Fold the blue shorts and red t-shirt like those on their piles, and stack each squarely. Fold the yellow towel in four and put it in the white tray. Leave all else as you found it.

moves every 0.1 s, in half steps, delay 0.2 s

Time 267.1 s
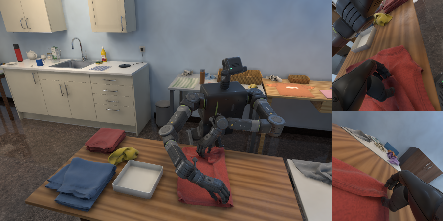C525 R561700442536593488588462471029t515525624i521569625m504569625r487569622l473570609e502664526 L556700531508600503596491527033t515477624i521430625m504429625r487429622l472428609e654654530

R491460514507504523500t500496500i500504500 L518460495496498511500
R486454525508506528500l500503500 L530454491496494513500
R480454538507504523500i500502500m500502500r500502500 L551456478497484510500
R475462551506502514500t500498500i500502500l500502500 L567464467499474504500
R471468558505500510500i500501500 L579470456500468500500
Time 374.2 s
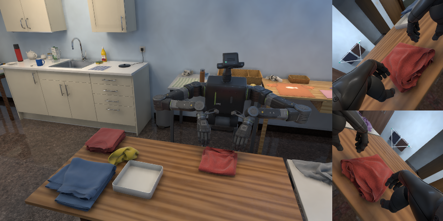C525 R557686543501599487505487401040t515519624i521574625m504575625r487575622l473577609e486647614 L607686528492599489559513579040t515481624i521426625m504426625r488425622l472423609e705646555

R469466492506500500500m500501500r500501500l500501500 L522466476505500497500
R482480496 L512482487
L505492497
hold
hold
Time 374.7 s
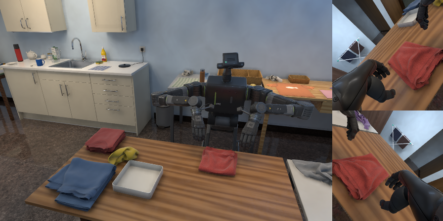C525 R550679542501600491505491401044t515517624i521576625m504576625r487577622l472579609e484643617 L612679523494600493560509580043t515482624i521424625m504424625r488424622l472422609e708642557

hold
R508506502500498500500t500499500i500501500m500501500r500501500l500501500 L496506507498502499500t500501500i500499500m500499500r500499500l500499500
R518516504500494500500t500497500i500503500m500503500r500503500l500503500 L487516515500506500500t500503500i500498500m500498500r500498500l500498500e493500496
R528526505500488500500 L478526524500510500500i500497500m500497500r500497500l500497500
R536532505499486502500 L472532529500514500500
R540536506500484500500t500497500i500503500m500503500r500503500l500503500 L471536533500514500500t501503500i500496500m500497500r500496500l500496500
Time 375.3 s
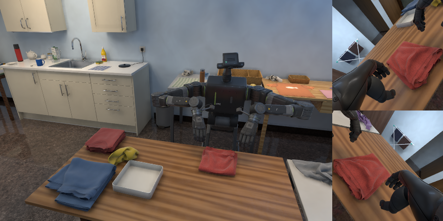C525 R553682542501600492509492401048t515515624i521578625m504579625r487579622l472581609e485645616 L610682525494600493563509578047t514484624i521422625m504422625r488422622l472420609e707643556

R539536508500484500500m500502500l500502500e511514485 L473536531500514500500i500498500r500498500l500498500
R532530506498488499500t501497500i500503500m500503500r500503500l500503500 L477530526500512500500t500503500i500497500m500497500r500497500l500497500
R523520505498492499500 L481522521500510500500
R513510504 L490510512
R504502501500498500500t500499500 Lt500501500
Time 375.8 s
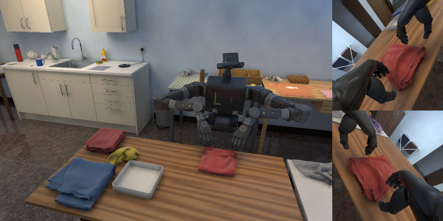C525 R561691543502600491520491402055t515512624i521582625m504582625r487582622l472585609e487649612 L603691532494600494571509570054t515488624i521418625m504418625r488418622l472415609e703647554

hold
R499498502
hold
R501504503500502500500 L499504502500498500500
R503514505498504499500 L497514503497496501500
R504528508496508499500 L496528507497492503500
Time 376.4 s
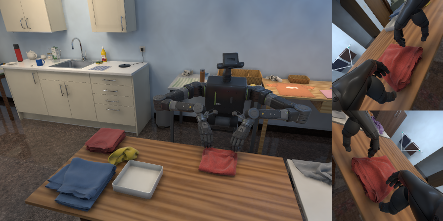C525 R562691543502600491521491403056t515511624i521582625m504582625r487583622l472585609e488649612 L603691532494600494571509570056t515488624i521418625m504418625r488417622l472415609e703648554

R505540510494512498500 L493540508497488503500
R505544510496512501500 L493544508497488503500
R506538508 L494536506
R503526503498504499500 L499526504497496501500
R501520503 L501520503
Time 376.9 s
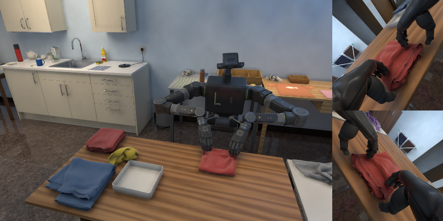C525 R563701545501599488513488402056t515511624i521582625m504583625r487583622l472585609e489656612 L601701533492599491565512575056t515489624i521418625m504418625r488417622l472415609e701654554

R499516502 L501518503
R499512502 L499512502
L500506500
R501504503
hold
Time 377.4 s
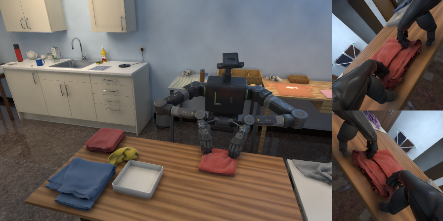C525 R563704545502599487512487402056t515511624i521582625m504583625r487583622l472585609e489658613 L601704533492599490565513575056t515489624i521418625m504418625r488417622l472415609e701657554

hold
Ri500501501
Rt500502501i500498501m500498500r500498500l500498500 Lt500498500i500502500m500502500r500502500l500502500
R500504500t500505500i500497500r500494500l500494500 L500506500t500495500i500503500m500501500r500506500l500506500
R501504498497500501500t501511499i500494499m500497499l500494500 L498506499497500501500t501488499i500506500m500503500e500498500
R501506496496500501500t501519497i500491499m500496499 L497506497t501480497i500509499m500505499l500504500
R501504496t501520497i500490499m500494499r500496500l500497500 L497506497497500503500t502478497i500510499m500506499r500502500l500502500
R501502498496500499500t501517497i500489499m500493500r500495500l500495500 L497504497497500503500t501481496i500511498m500508499r500505500l500505500
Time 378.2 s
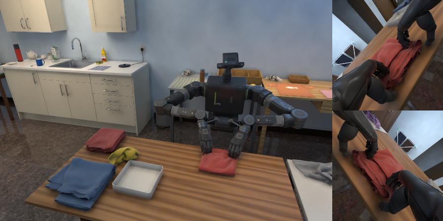C525 R563704544501599487512487402047t515517624i521578625m504580625r487578622l472579609e489659612 L601704533491599490564513575050t515485624i521421625m504419625r488423622l472420609e701656554

R501500498t500505499i500493499r500494500l500494500 Lt500495500i500507500r500506500l500506500
R500502500498500499500t500499501m500495501r500493500l500493500 L499500502497500501500t499501501m500505500r500507500l500507500
R501502498498500499500i500497500m500496500r500494500l500495500 L498502499497500501500t499505502m500504500r500506500l501506500
R501502498496500499500t500495502i500499500m500498500r500498500l500498500 L498502499497500501500t499504502m500503501r500505500l501505500
R501500498t499491502i500501501m500499500r500502500l500502500 L498502499497500501500i500502500
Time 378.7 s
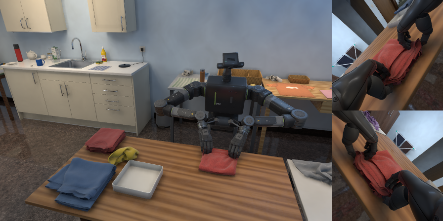C525 R563705543502599484512484402023t516533622i521569624m504572625r487570622l472572609e489660613 L600704532489599487564517575023t516467622i521430625m504428624r488430622l472428610e701657554

R501502498497500501500t499491502i500502501m500499501 L498502499497500501500m500502500r500503500l500503500
R501502498496500501500t499494502i500501501r501500500l501500500 L498502499497500503500t500498500i500502500m500503500r500503500l500503500
R501504498t500501500m500501500r500496500l500496500e497500501 L499504497497500503500t500497499i500503500m500503500
R499506497496500499500t501510498i500495499m500498499r500495500l500495500e497500503 L499504497497500503500t500495499i500503500m500503500
R499506497494500498500t502519495i500490498m500495499l500496500 L497502497497500503500t501490497i500506499m500504499r500502500l500502500
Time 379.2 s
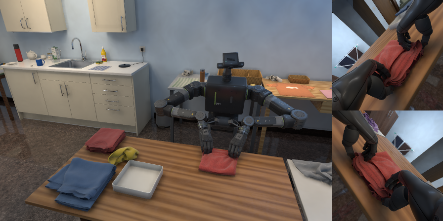C525 R564704542502598480512480403028t515527624i521569625m504570625r488570622l472572609e489660613 L600704531487598485564520574023t515470624i521433625m504431625r488436622l473434610e701658555

R499504497494500500500t502522493i500488497m500494499 L496502499497500503500t501487496i500507498m500505499
R501500498496500501500t501517494i499490497m500494499r500498500l500498500 L498502499497500503500t501484494i499509497m500506498r500502500l500502500
R501500498t501511496i499491497m500495499r500497500l500497500 L498502499t501486495i499509498m500505499r500502500l500502500
R501500498498500499500i499490497m500495499r500497500l500497500 L499502497t501488496m500505499
R501500496t501510496r500497500l500497500 Lt501488496i500509498r500502500l500502500
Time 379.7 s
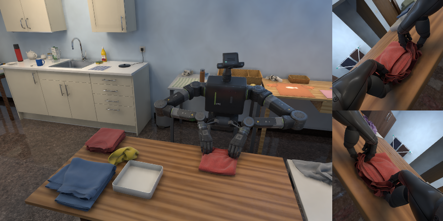C525 R564705541503597476512476404004t517544620i521563624m504565624r488565622l472566609e489661613 L599705530484597482563524574006t516459620i521439624m504437623r488438622l473436610e701659555

Rr500497500l500498500 L498502499i500510497m501504499r500503500l500502500
Rt500508497i500491498l500498500 Lt501491497i500508498m501503500l500503500
Rt500506498i500492498 Lt500495498i500507498
Rt500509497i500490498m501497500r500499500l500499500 Lt500493498r500502500
Rt501512495i500489496m501496499r500498500l500499500 Lt501486495i499511497m500505499l500501500
Rt501513495i500488497m500495499l500498500 Lt501485494
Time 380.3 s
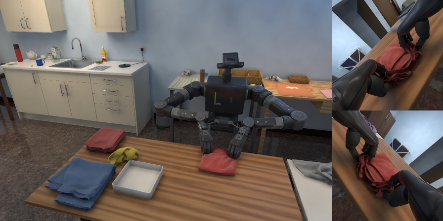C525 R564705540503597476512475404003t517544621i521561625m504562624r488559622l472562609e489661613 L598704530484597481563525574003t517458622i521440625m504440624r488443622l472441610e701659555

Ri500488496r500498500 Lt501485493i499512496m500506498l500501500
Rt501513494 Lt501484493i500513496r500501500l500502500
Rt501514494i499487496m500495499r500498500l500499500
Lm500506498r500501500
Rm501495498l500499500 Lt501483493i499513495r500502500l500501500
Rt501515493i500486495m501494497r500499500l500498500
Rm501494498 Lm501506498
Li499514495l500501500
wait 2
R498496499r500499500 L502496501
R498488499502500501500t501516493 L500488500t501482492
R499478497 L501478498501500498500
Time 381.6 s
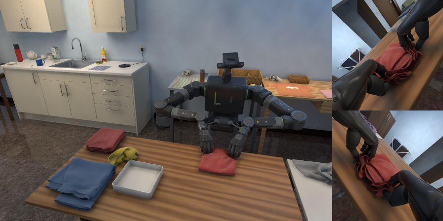C525 R564704540503597475512475404002t517544621i521561625m504560625r487557622l472558609e489661613 L598704530484597481563525574002t517458622i521440625m504441625r488446622l472444610e701659555

R499468497502500501500 L499470497501500498500
R499462497502500501500i499485495 L499462497503500499500m500507497r500501500
R499462497504500499500 L499462497
R501464496 L499462497503500499500
R499464496502500501500r500499500 L499464497m500506498l500501500
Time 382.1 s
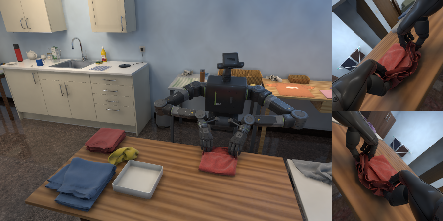C525 R563698539503597477512477403001t517544621i521561626m505560625r487556622l472558609e489657612 L598698529485597483563523574002t517458622i521440625m504442625r488446622l472444610e700655554

R499470497m500494498l501499500 L499470497501500498500e496476492
R498476499502500501500e499480496 L501478498
R500488500 L500488500501500498500i499515495
Rt501517493 Lm501507497
Rm500494497 L499498502
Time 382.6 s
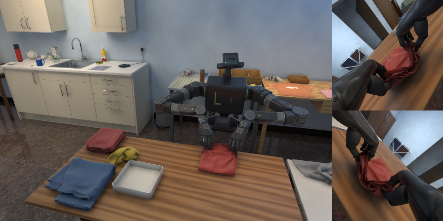C525 R563691538503598479512479403001t517544621i520561626m504560625r487555622l473557609e489652610 L598692528486598484563521574002t516458622i521440625m504442625r488447622l472445610e700650553

Lt501481492r500501500
Rt501517492i500484494r500499500l500499500
Ll500501500
Li499515494m500507497
hold
R499496502 L500496500
R499484497 L499484496
R497470491498500499500 L499470491499502502500
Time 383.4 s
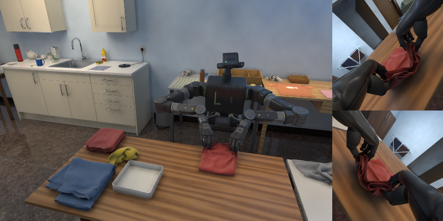C525 R563691538503598480512479403001t518545622i521562626m504560625r487554622l473556609e489652610 L598691528487598484563521574001t516458623i521441626m504442625r488448622l472446610e699650552

R493452483496498499500 L497452482497502501500
R490438478496498501500 L497440476497502501500
R489430475496498501500 L496430473497502503500
R489430475496498499500 L496432473497502503500
R489432474e502462492 L496432472
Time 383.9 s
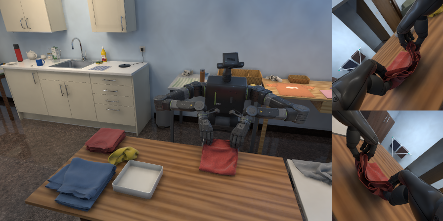C525 R561680533503597477513477404001t518545622i521562626m504560625r487554622l473556609e489647609 L597680523485597483564523573001t516458623i521441626m504442625r488448622l472446610e699645552

R488432471 L495432469
R489432469 L493432468e485464493
R489432469 L491432468e483466493
R489432469497500501500 L493432468e481464494
R490434472 L495434471
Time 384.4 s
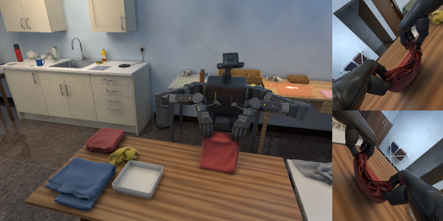C525 R558663525504597476514476404001t518545622i521562626m504560625r487554622l473556609e491638607 L595663514484597482564524573001t516458623i521441626m504442625r488448622l472446610e696637550

R493430477 L495428475
R494428486 L497430484
R496426492 L499428491
R497424497 L499424496
R499424497 L501422498
